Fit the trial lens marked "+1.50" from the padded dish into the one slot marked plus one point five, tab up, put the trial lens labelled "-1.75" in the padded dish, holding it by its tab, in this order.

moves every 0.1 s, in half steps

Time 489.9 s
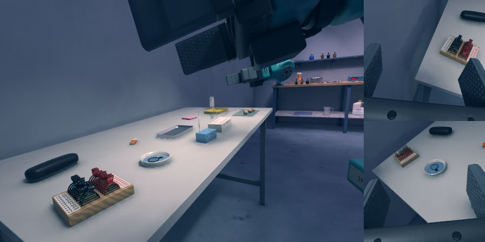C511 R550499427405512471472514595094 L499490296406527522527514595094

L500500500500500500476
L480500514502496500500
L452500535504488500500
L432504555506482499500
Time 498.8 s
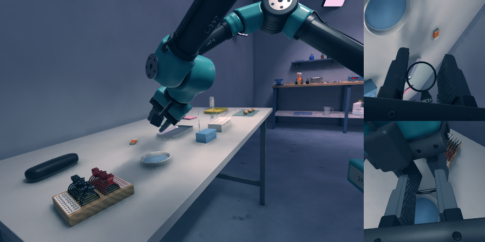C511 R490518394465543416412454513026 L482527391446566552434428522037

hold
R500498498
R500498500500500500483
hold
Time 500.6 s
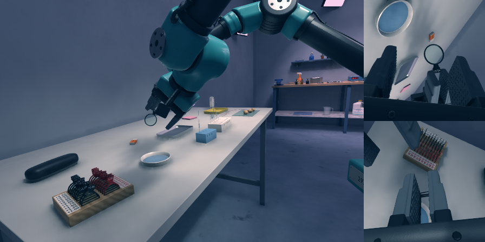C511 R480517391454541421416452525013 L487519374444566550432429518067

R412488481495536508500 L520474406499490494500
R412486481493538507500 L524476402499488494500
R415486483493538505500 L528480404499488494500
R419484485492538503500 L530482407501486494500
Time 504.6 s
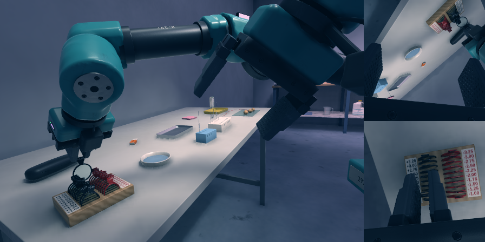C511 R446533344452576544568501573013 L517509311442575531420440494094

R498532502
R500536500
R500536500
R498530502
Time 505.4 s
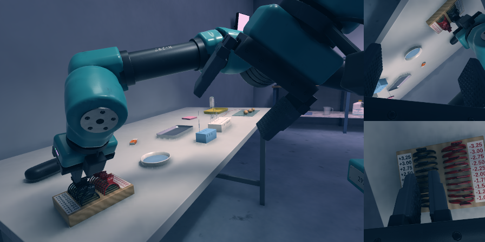C511 R446543344452576544568501573013 L517509311442575531420440494094

hold
hold
R500510500
R500518500
R500518500
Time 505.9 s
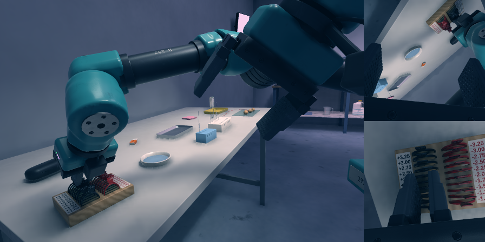C511 R446545344452576544568501573013 L517509311442575531420440494094

R500512500
R500508500
hold
hold
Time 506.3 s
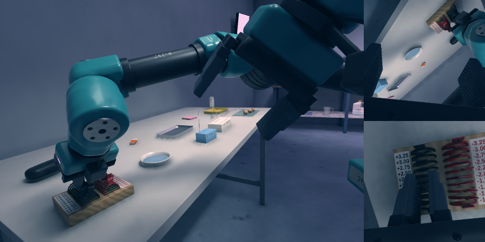C511 R446547345452576544568501573013 L517509311442575531420440494094

R500502500500500498510
R500502500500500498509
hold
hold
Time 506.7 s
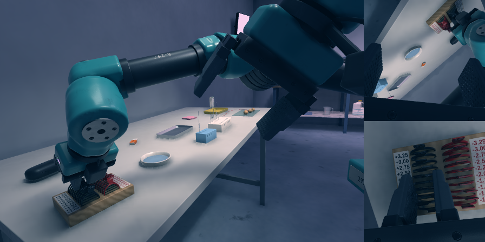C511 R446547345453576544568500573022 L517509311442575531420440494094

R500494498500500500512
R500480498
R505472511
R515474530502500502500
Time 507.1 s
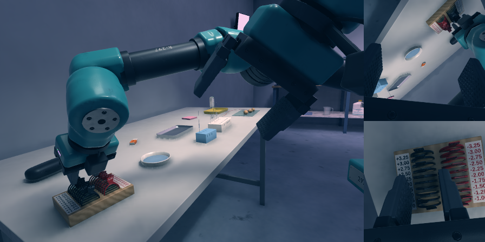C511 R446544345453576544568500573034 L517509311442575531420440494094

R526486543
R531500546
R526508535
R512506517
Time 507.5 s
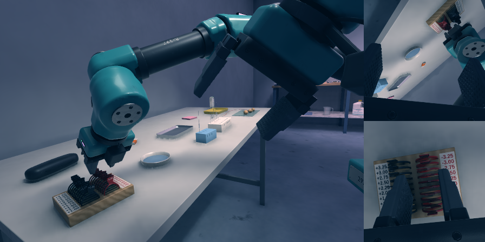C511 R452543354452575545568500573034 L517509311442575531420440494094

hold
R500500500
hold
R500506500
R500516498
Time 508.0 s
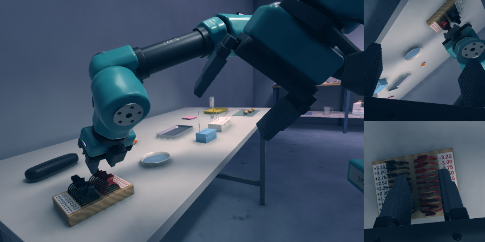C511 R452543355452575545568500573034 L517509311442575531420440494094

R500522498500500500497
R500518500
R500512502
hold
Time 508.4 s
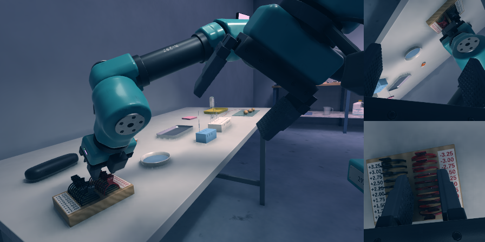C511 R452547354452575545568500573031 L517509311442575531420440494094

hold
R500498500500500500479
hold
hold
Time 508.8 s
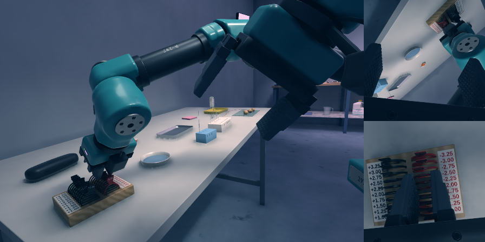C511 R452547355452575545568500573014 L517509311442575531420440494094

hold
hold
R500500500500500500496
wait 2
R500494498
R500484498
R500470500
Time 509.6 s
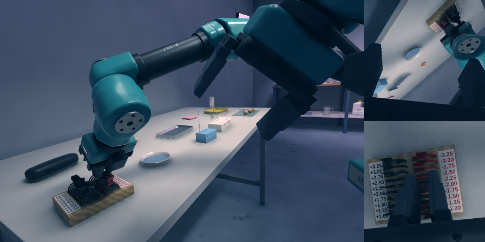C511 R452546354452575545568500573013 L517509311442575531420440494094

R500458500
R500446500
R502438502
R503428512502502500500
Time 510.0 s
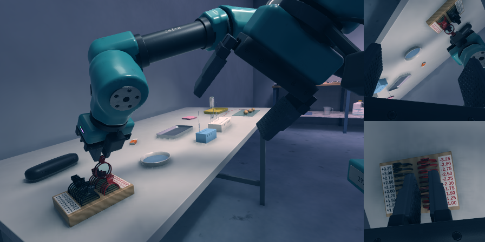C511 R452534354452575545568500573013 L517509311442575531420440494094

R505428527506502503500
R514456560511506507500
R523484589517508512500
R528502601519508514500
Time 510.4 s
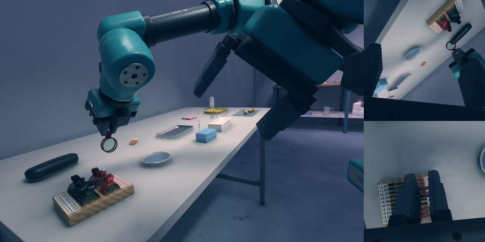C511 R455524367450569552571498570013 L517509311442575531420440494094

R534506602519506514500
R540510597517502514500
R546512597514500516500
R549516592512496515500
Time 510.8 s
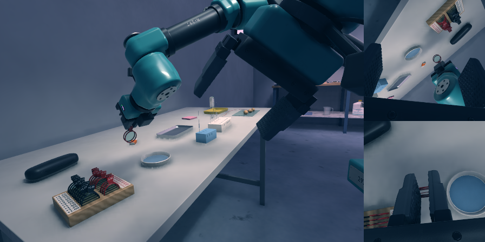C511 R463526389443556561572499569013 L517509311442575531420440494094

R550524582511494511500
R545544565509492509500
R534562544505494507500
R518566522
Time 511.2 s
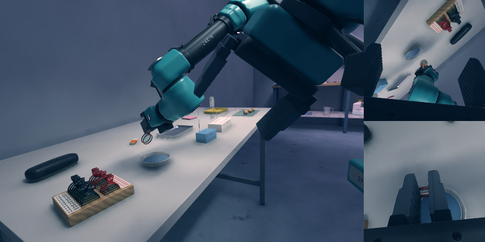C511 R472535403436548560568500573013 L517509311442575531420440494094

R507556507
R502530498500500500500
R500510500
hold
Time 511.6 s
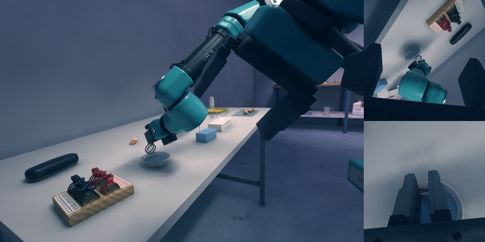C511 R473543404436547560568500573013 L517509311442575531420440494094

hold
hold
R502514498500500500509
R504528496
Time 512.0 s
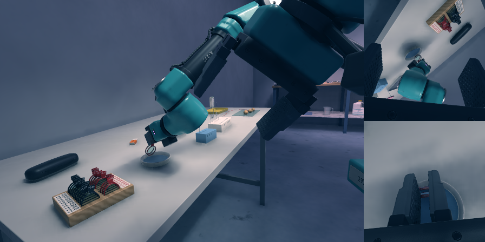C511 R474545404436547560568500573014 L517509311442575531420440494094

R509530491496500496500
R513522487491500491500
R514524485487500487500
R514528485486500484500
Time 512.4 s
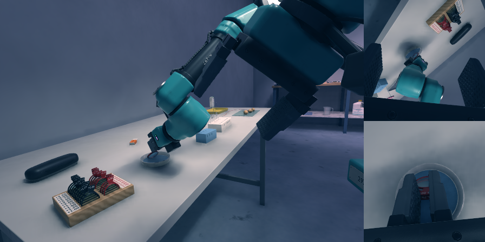C511 R476549401439554558568500573014 L517509311442575531420440494094

R511534487484498484500
R511534491483498486500
R507528495487500489500
R502520496493500491500
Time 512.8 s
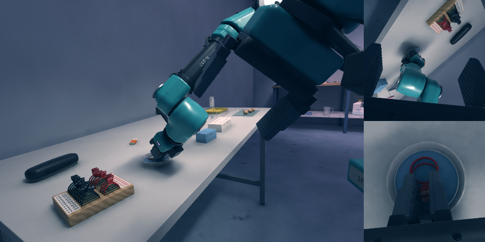C511 R478556399445566551568500573014 L517509311442575531420440494094

R500514500496500496500
R500506500498500498510
R500502500
hold
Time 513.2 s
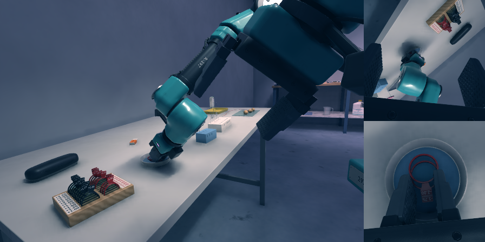C511 R478558399447568550568500573024 L517509311442575531420440494094

hold
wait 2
R502484498500500500504
R504466496500500500540
R511448489500500500540
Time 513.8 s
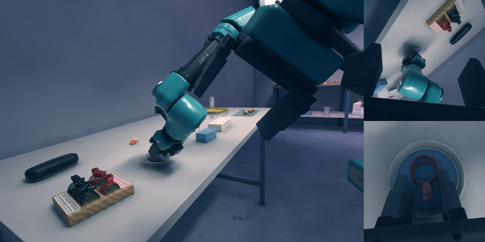C511 R479554398447568550568500573036 L517509311442575531420440494094

R518436482500500500540
R527424471500500500540
R534424467500500500540
R533432469
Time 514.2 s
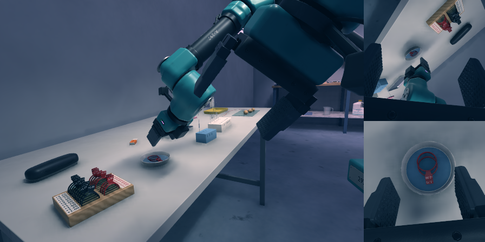C511 R484539393446568550568500573072 L517509311442575531420440494094

R529446475
R516472486
R507490495
hold
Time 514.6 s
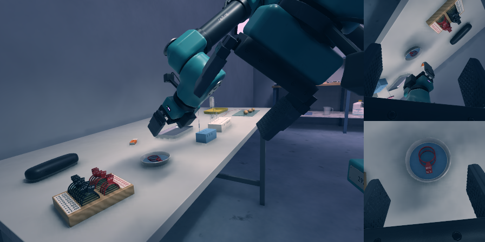C511 R488532389446568550568500573094 L517509311442575531420440494094

hold
R476520520498502498476
R452538539498506498500
R442548554498508498500
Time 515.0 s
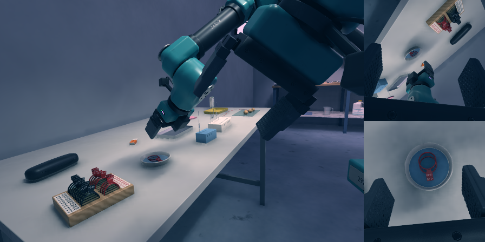C511 R483536394448569551570500572079 L517509311442575531420440494094

R444548554498506498500
R452546551498506498500
R463536542498504500500
R482518522
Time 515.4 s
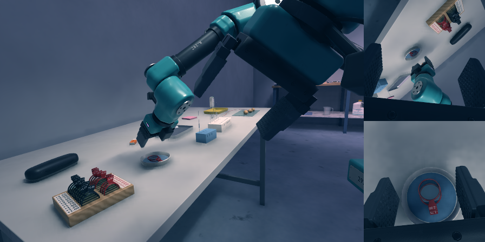C511 R473545405452571552573500568070 L517509311442575531420440494094

R493506505
hold
R500500500500502500500
hold
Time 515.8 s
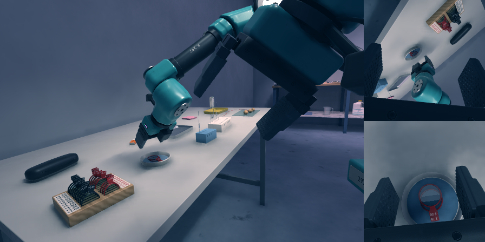C511 R472546405452571552573500568070 L517509311442575531420440494094

hold
R500518500500500500476
R500536500
R500542500
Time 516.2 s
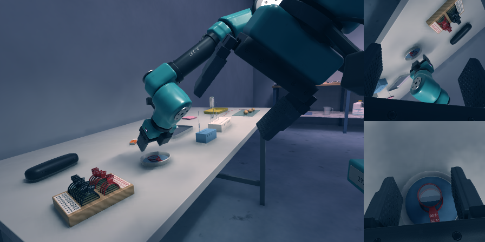C511 R472550405452571552573500568056 L517509311442575531420440494094

R500534500
R500528500
R500520500
R500514500
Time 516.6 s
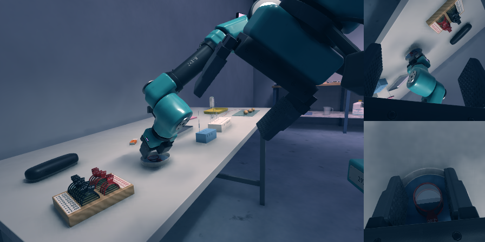C511 R472556405452571552573500568046 L517509311442575531420440494094

R500510500
hold
hold
R500500498500500500487
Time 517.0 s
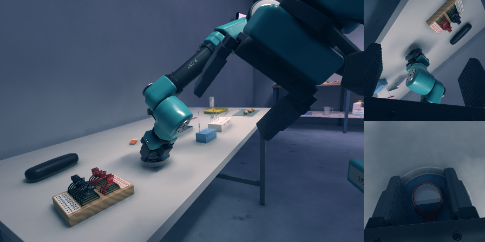C511 R472557405452571552573500568046 L517509311442575531420440494094

hold
R500500500
hold
hold
R500500500500500500495
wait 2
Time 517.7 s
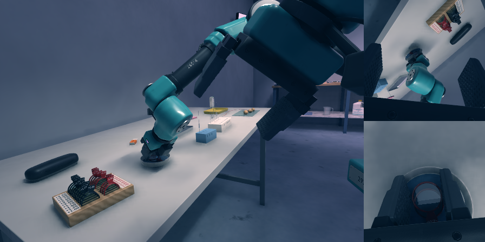C511 R472557405452571552573500568037 L517509311442575531420440494094

R500486500 L505516515490512501460
R500470500 L507530529479524504460
R500452502 L507536533475528505460
R502440502500502496500 L507534531475528505460
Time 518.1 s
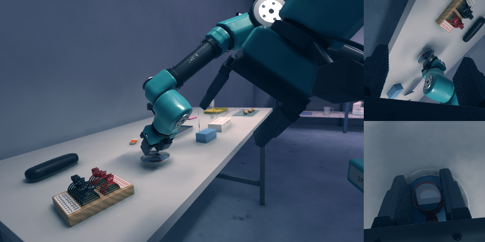C511 R472552405452571552573500568037 L518514315444577530422439512075

R513444509500510484500 L505532531477528506460
R522460516501516474500 L501530530477528508464
R528478517499516468500 L499528528477526510500
R531490511496514463500 L495526528477528512500
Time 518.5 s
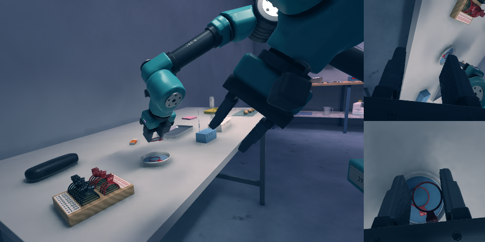C511 R476542408470577556578487561037 L519521322446579528431439539039

R532498503492512463500 L491524529477528512500
R530500497490510465500 L489522529476526514500
R529500493486508464500 L488520533478526516500
R529498489483506466500 L487516533478526516500
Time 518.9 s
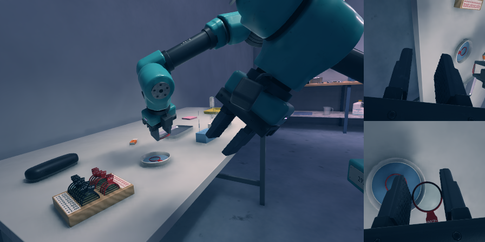C511 R483542408496586551577469556037 L516526329443578525447442562030

R528496485481504466500 L482512534480526518500
R526492483479504468500 L480510536482524518500
R524490480477502467500 L479508544482526518500
R522486478477498469500 L479506546482526520500
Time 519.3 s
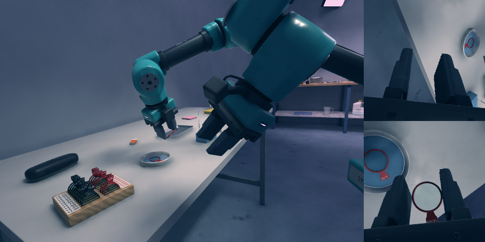C511 R488540405517590540570460559037 L512528336439575526466446577030

R521484476475496471500 L481502548484524522500
R519482476473496473500 L482500552486526523500
R516480478470496475500 L482496558486526523500
R517476476470494477500 L481494562488526523500
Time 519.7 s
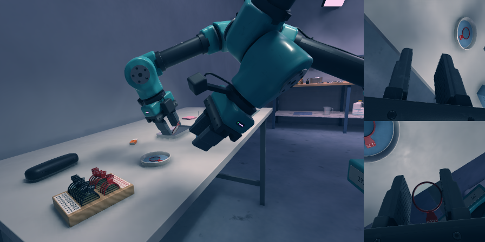C511 R493536399538590521558459570037 L507528348432567530494454588030

R515474475470494477500 L485494567490528523500
R512474477470494479500 L487492569490528523500
R507484489481496488500 L490490573492526523500
L496488578494526523500
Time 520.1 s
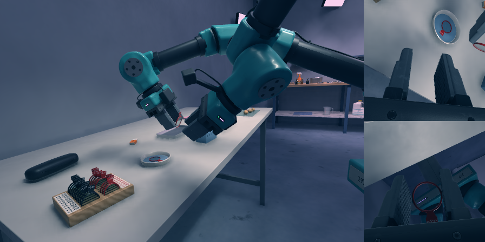C511 R496531395549587506550466580037 L504527362429559538517461591030

L500486580494528523500
R500502500500500500500 L503486583496528524500
L507488571498524520500
L508490555498518516500
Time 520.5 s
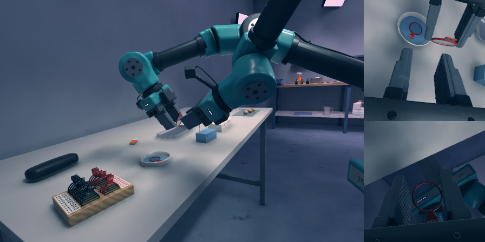C511 R496531395550587505550467580037 L505524381429548552543471585030

L505494531499510508500
L501500508500504502500
L500500500
hold
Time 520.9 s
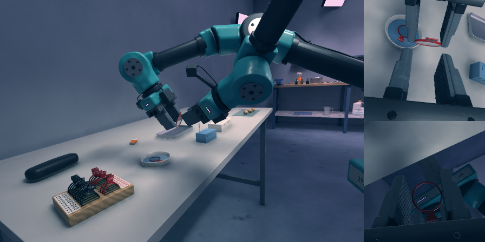C511 R496531395550587505550467580037 L505523385430545555548473583030

L498498502
L483488506
L470478513
L466476515
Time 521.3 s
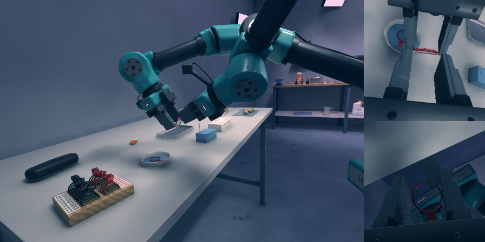C511 R496531395550587505550467580037 L502521387430545555548473583030

L470480515500500500497
L479486512
L487492509
L494496503
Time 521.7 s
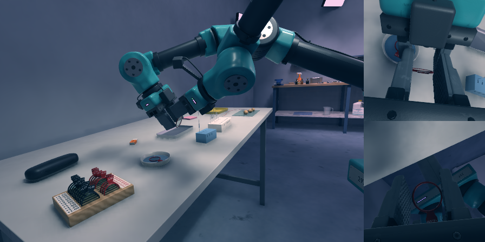C511 R496531395550587505550467580037 L497518389430545555548473583027

hold
hold
L500500500500500500483
hold
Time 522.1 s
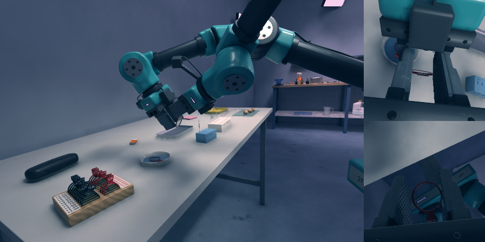C511 R496531395550587505550467580037 L497517389430545555548473583027

hold
hold
hold
hold
R500500502500500500515
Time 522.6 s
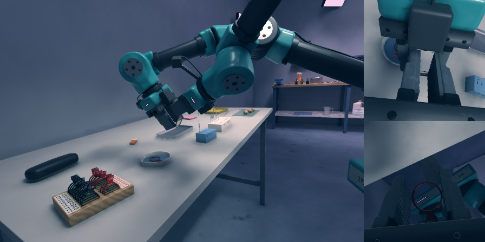C511 R496531395550587505550467580037 L497517389430545555548473583013

hold
hold
hold
R492492501500500502500
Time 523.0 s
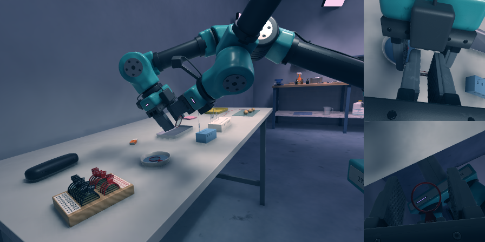C511 R495531395550587505550467580052 L497517389430545555548473583013

R475480505500500504500
R460472520503498508500 L490500501500504500500
R449470541507498513500 L468500503500510500500
R453480563512500517540 L442502498496516498500
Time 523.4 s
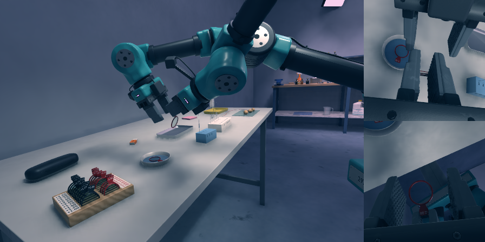C511 R486525401543590508552468579052 L492518389433546558553474581013

R465502587520500518540 L423502490492520495500
R476514598524498517539 L416502477490522495500
R484516599525498515500 L415508465486520495500
R488514593525496513500 L420512455483518494500
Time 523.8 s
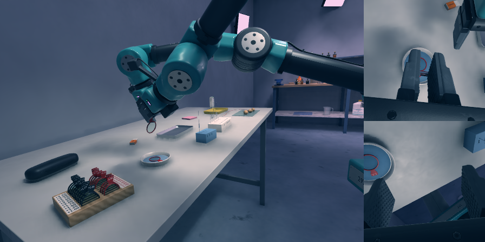C511 R481527422532592524556461574087 L474519383445554563564478574013

R491512586523496510500 L419514443479514494500
R493510566517496508500 L423516432477510494500
R498504534 L428516424477506494500
L432516418475504493500
